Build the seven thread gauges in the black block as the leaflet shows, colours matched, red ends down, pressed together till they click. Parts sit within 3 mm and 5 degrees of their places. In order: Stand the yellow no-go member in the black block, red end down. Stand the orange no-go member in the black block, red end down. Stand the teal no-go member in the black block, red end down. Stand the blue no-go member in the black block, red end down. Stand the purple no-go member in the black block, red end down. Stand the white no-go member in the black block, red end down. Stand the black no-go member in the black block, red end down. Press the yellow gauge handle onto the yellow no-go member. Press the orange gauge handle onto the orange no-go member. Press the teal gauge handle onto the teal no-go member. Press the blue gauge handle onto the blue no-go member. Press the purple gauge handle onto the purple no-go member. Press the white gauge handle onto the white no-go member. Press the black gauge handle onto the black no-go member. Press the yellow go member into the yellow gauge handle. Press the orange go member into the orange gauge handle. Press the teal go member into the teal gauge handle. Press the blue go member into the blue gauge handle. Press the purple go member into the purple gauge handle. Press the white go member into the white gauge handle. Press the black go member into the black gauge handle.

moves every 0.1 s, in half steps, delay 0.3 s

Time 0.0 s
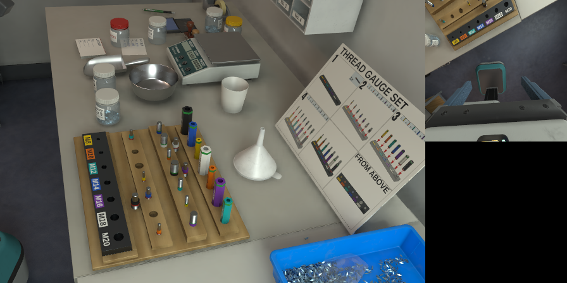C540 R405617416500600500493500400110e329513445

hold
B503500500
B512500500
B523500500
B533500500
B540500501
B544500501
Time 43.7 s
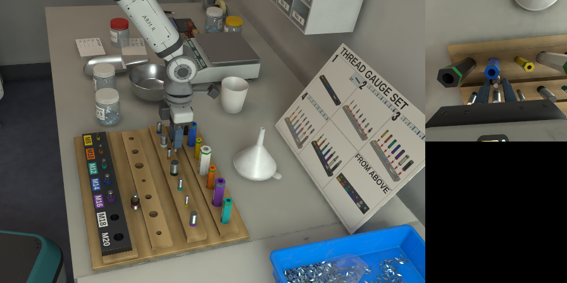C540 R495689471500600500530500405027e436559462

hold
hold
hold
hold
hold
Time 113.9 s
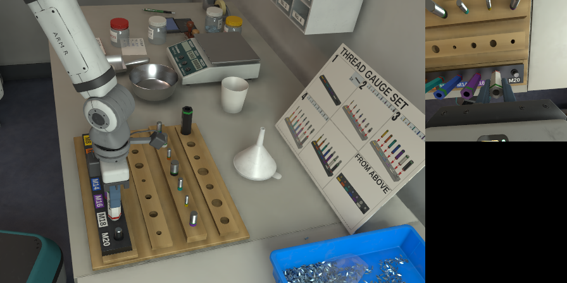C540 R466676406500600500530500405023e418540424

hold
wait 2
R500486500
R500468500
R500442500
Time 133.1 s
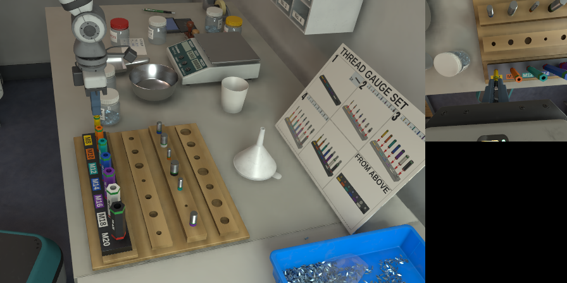C540 R445669470500600500530500405007e404527460

R500498498
hold
hold
hold
hold
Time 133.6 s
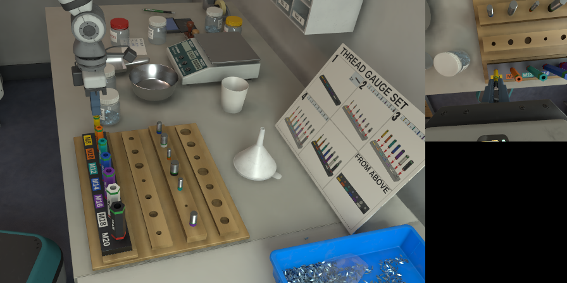C540 R445669470501600500530500405012e403527460

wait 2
R498488500
R498474500
R500454500
R504448499
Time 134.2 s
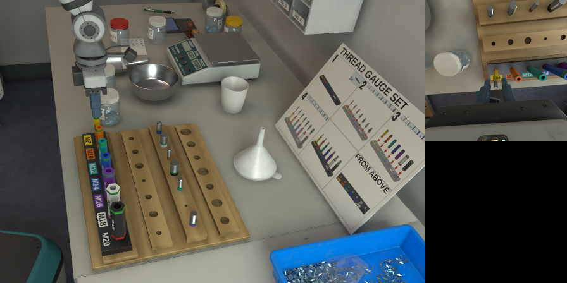C540 R445668470500600500530500405024e403527460

R525468494
R548496486
R574522480
R589532476
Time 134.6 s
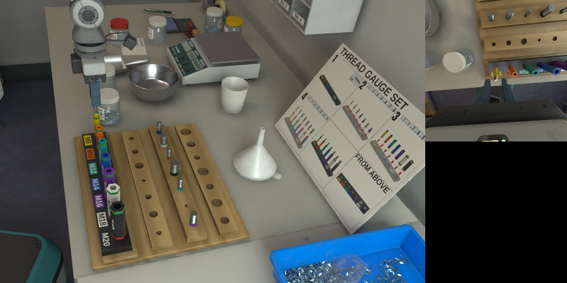C540 R446659470501600500530500405024e396523458

R595538473
R595542473500500500500
R593544473
R593544473
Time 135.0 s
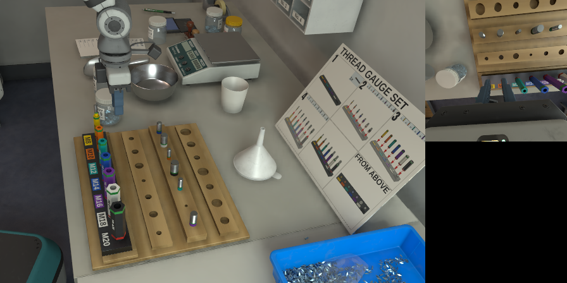C540 R462664465500600500530500405024e406528457

R587544474
R576542478
R552534486
R531522493
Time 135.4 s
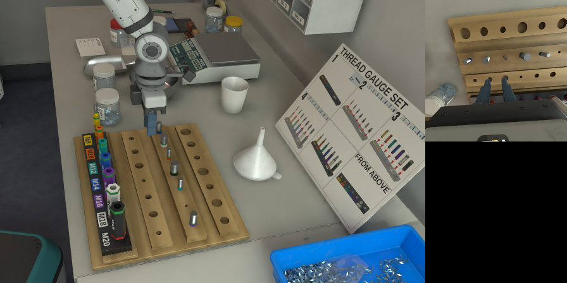C540 R482673459499600500530500405024e421540454

R514510496
hold
hold
hold
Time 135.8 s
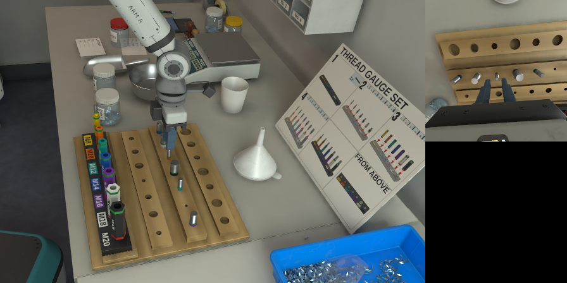C540 R492679457500600500530500405024e430550453

R500508500
R500516500
R500528500
R500534500
R500530500
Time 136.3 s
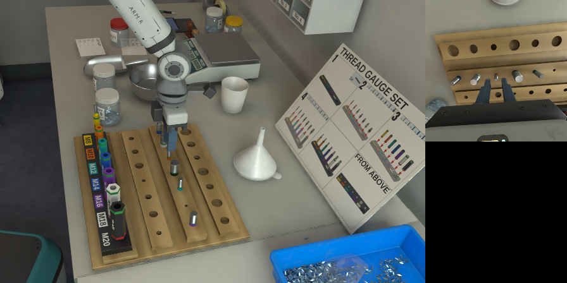C540 R492680456500600500530500405024e431551453

R500520500
R500510500
hold
hold
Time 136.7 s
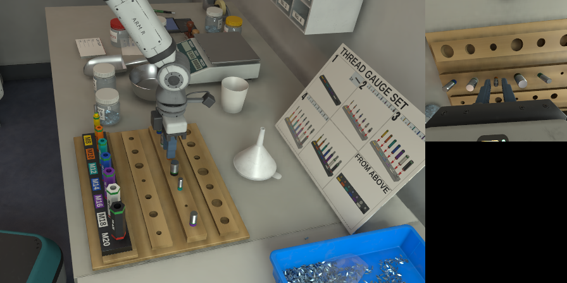C540 R492686456500600500530500405024e434555453

R500498500500500500476
hold
hold
hold
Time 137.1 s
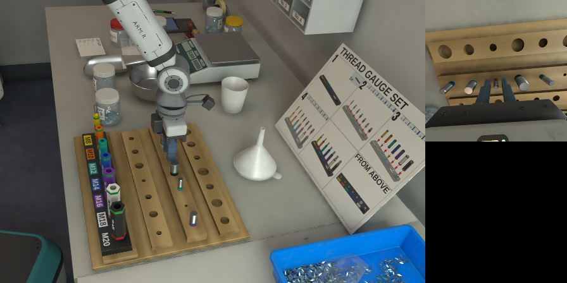C540 R492688456500600500530500405024e435555453

hold
hold
hold
hold
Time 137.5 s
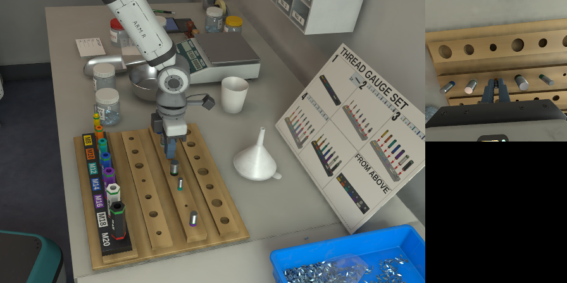C540 R492688456500600500530500405009e435555453

R498486500
R498468500
R500444500
R496430499
R476432500
R449440500
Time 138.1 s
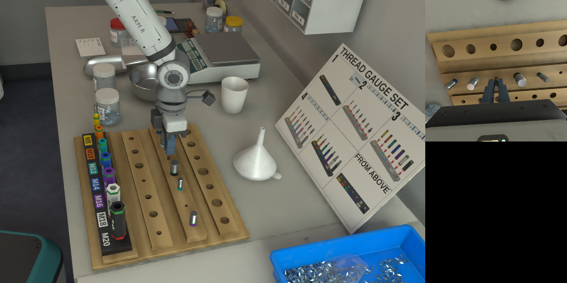C540 R492683456500600500530500405009e433553453

R423446502
R405450501
R393456502
R391462503
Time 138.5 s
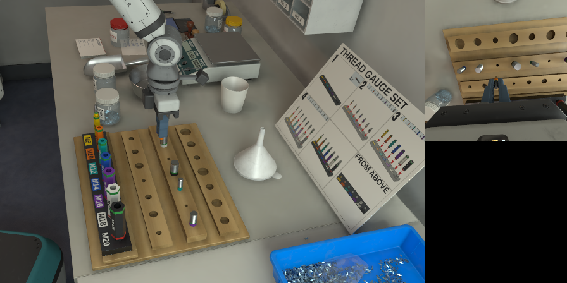C540 R485670456500600500530500405009e424543452

R393472502
R403482501
R429496501
R458508500
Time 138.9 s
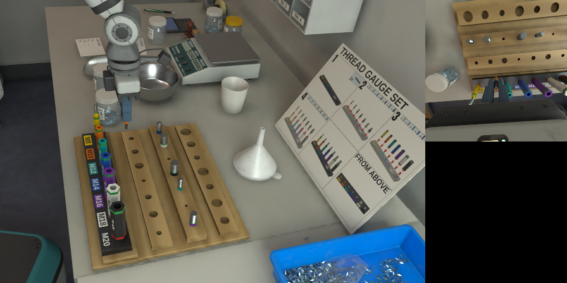C540 R463661457501600500530500405009e408530452

R482510501
hold
R500498500
hold
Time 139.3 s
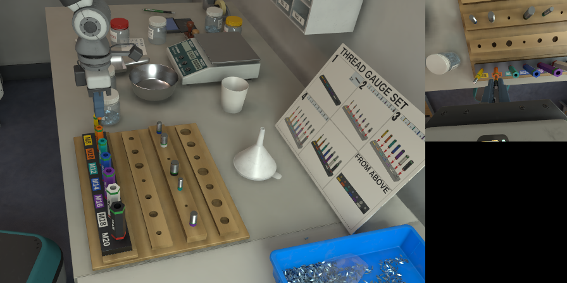C540 R450661457500600500530500405009e399524452

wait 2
R500502500
hold
R500506500
R500508500
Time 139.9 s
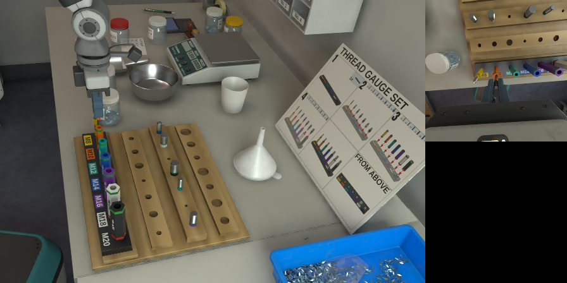C540 R449661457500600500530500405009e399524452

R498512500
R498512500
R500512500
R502510500
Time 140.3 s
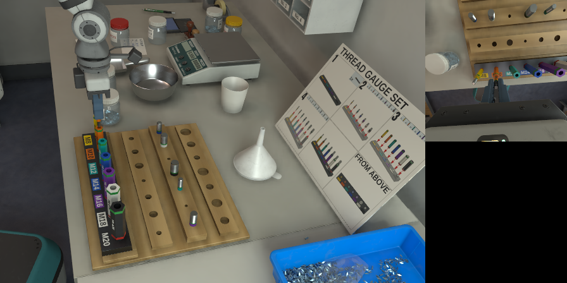C540 R450662457500600500530500405009e400525452

R500510500
R500512500
R498512500
R500512500
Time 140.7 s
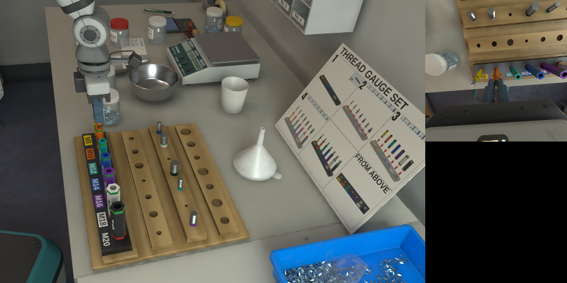C540 R450665457500600500530500405009e402526452

R500510500
R500512498
R500518500
R498518500
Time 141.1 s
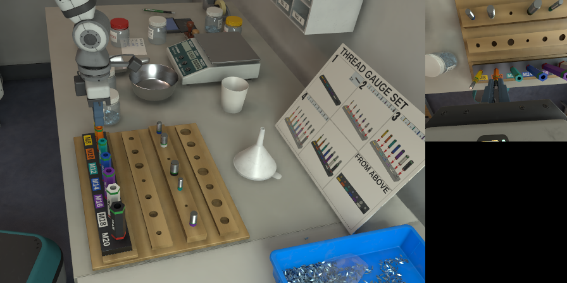C540 R449667457500600500530500405009e404527453

R500498500
hold
hold
hold
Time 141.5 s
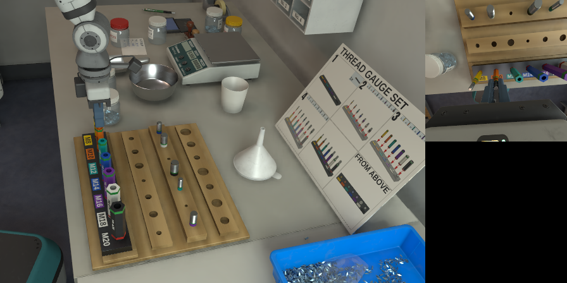C540 R450668457500600500530500405009e405527453

hold
hold
R498500500500500500517
hold
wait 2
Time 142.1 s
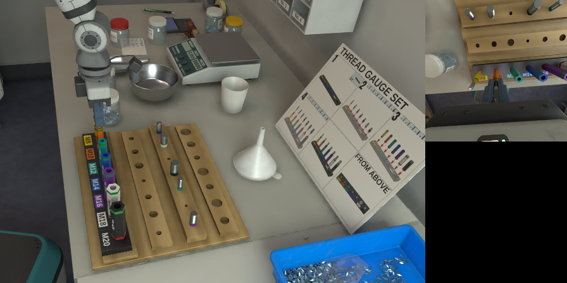C540 R450667457500600500530500405009e404527453

hold
hold
R500484500
R500468500
R502454498
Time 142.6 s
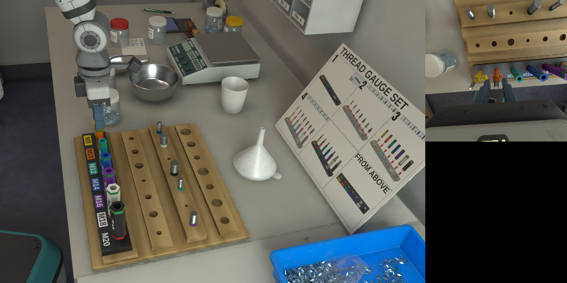C540 R449667457500600500530500405026e404527453

R509452495
R536474482
R562504468
R584526457
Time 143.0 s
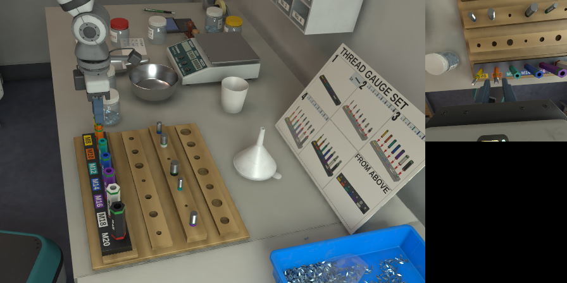C540 R449662457500600500530500405026e400524452

R594534451
R597538449
R597542449
R598544451
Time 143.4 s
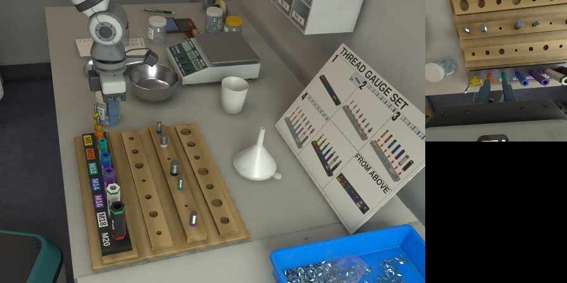C540 R461660451500600500530500405026e405527449

R596544451
R590544454
R582542457
R560534470
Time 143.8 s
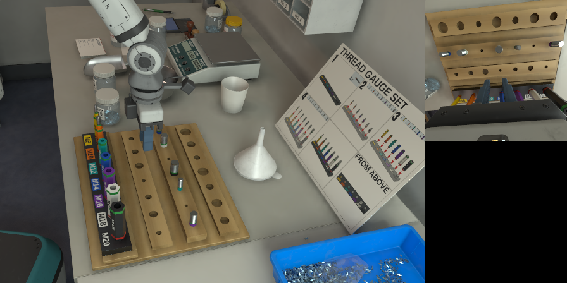C540 R481669440499600500530501405026e421540444

R536524482
R515512494
hold
R500500500
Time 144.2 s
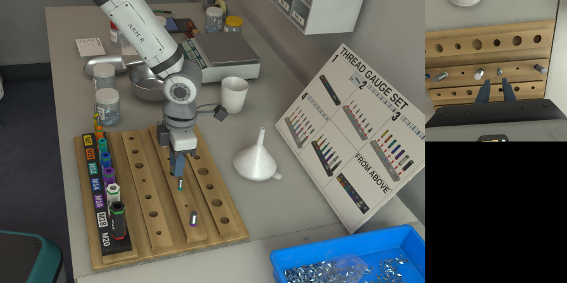C540 R498678432499600500530501405026e433553439

hold
hold
R500506500
R500514500
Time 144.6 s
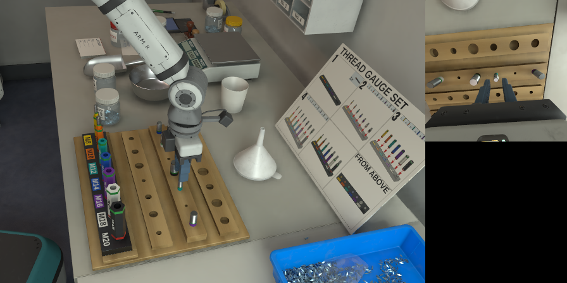C540 R500679431500600500530500405026e434555438

R500528500
R500536500
R500532500
R498520500
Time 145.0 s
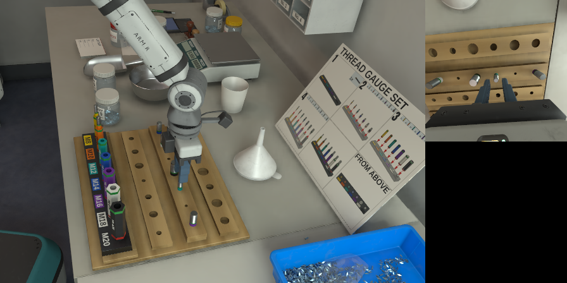C540 R500681431500600500530500405026e435556438

R498508500
hold
hold
R500500500500500500474
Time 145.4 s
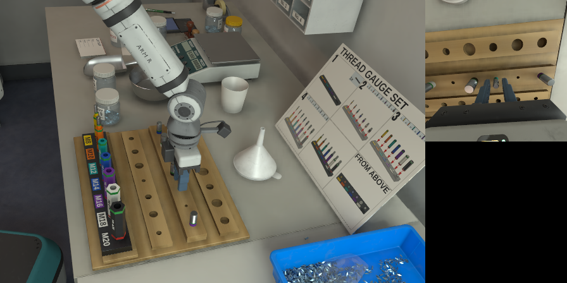C540 R500687431500600500530500405026e437560438

hold
hold
hold
hold
hold
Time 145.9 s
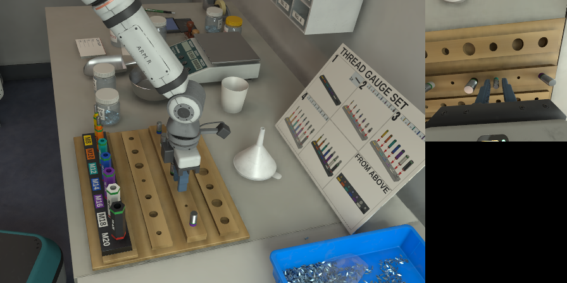C540 R500687431500600500530500405021e437560438

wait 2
R500486500
R500474500
R500458500
R494450503
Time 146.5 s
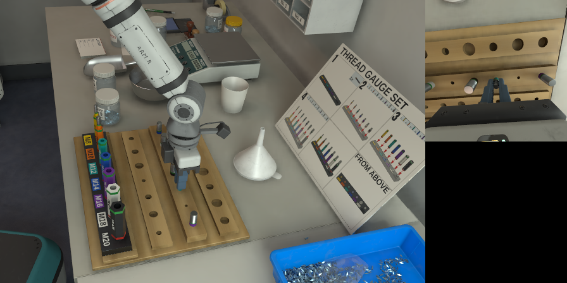C540 R500687431500600500530500405011e437560438

R475448508
R450454514
R428454519
R417454523
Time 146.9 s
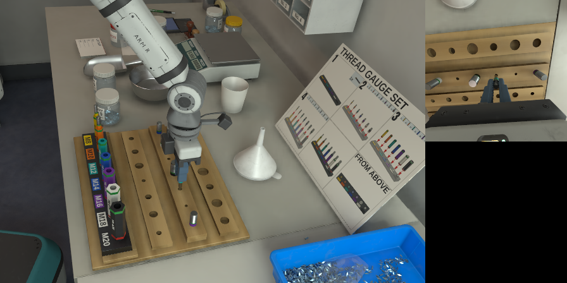C540 R500680431500600500530500405011e434555438

R409454526
R407456527
R407458527
R407464527
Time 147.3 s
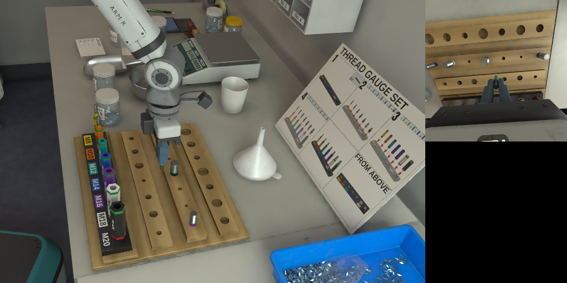C540 R486670435501600500530500405011e424542441

R411470524
R419478523
R442492517
R467504509
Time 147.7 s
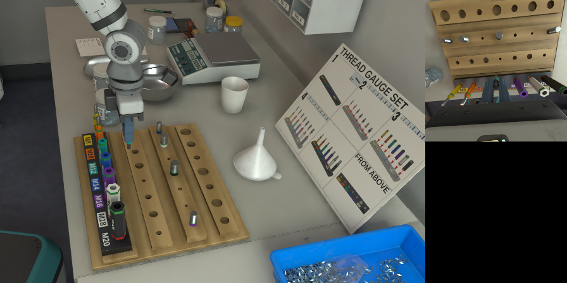C540 R467661441501600500530500405011e409530444

R486506502
R496502501
hold
hold
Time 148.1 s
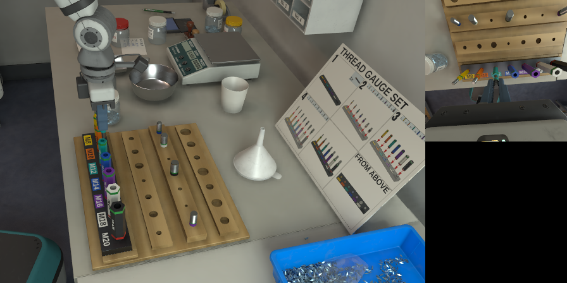C540 R454659444500600500530500405011e400525446

hold
R500502500
R498504500
R500508500
R500510500
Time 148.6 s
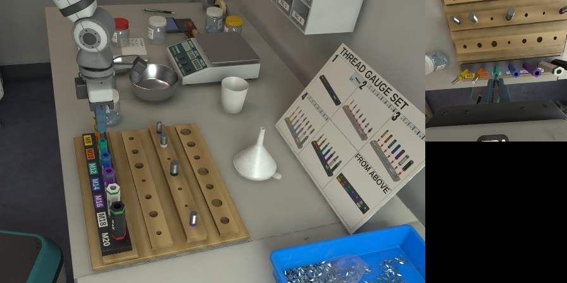C540 R453660444500600500530500405011e400525446

R500512500
R498512500
R500510500
R500510500
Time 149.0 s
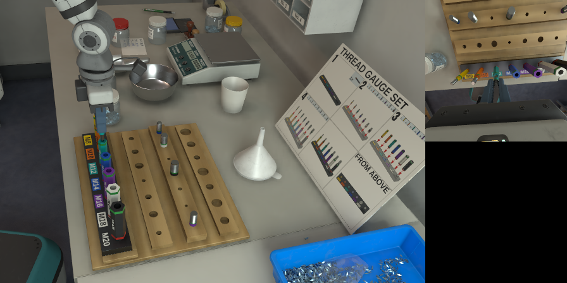C540 R453661444500600500530500405011e401525446

R500512500
R500512500
R500510500
R500510500
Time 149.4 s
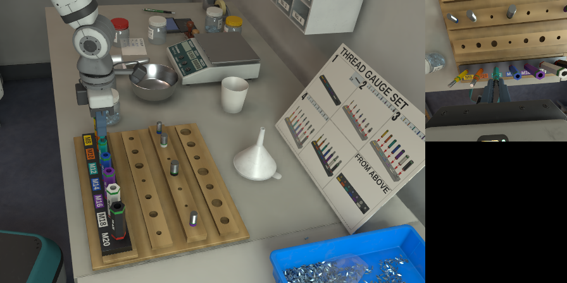C540 R453664444500600500530500405011e403526446

R500512500
R498514500
R498518500
hold
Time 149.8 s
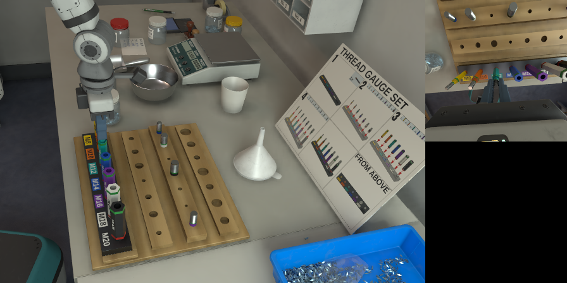C540 R453666444500600500530500405011e405528446

R500498500
hold
hold
hold
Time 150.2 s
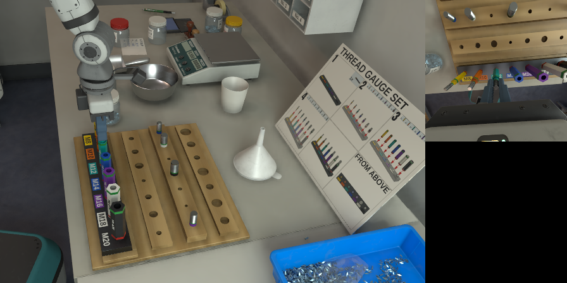C540 R454667444501600500530500405011e406528446

hold
hold
R498500500500500500517
hold
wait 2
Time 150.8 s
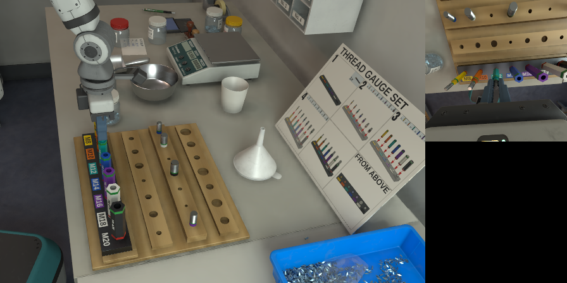C540 R454666444500600500530500405011e406528446

hold
hold
hold
hold
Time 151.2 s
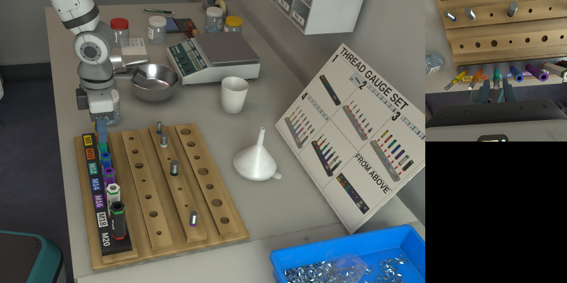C540 R453666444500600500530500405028e406528446

R500486500
R500472500
R500454500
R503450504
R518470522
R533500541
